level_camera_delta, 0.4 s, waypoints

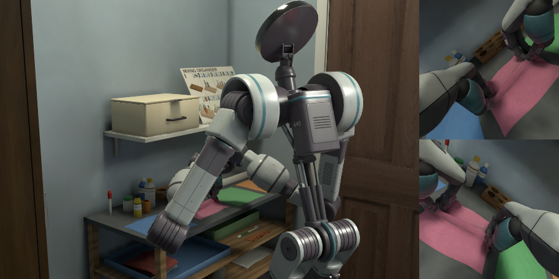R 19 675 2120, 1 100 1, -81 1 58, 0, tips 25 57 148, 29 75 153, 7 59 153. L -90 689 1993, 0 100 0, 59 0 -81, 1, tips 20 -43 152, 30 -61 154, 6 -69 152. Base. Camera 718, 0 19 98, 100 0 0

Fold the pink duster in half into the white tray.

R500487500t500518492i500486495m500491495 L500478500500500500499t505466486i499523489m500505498 B500500500
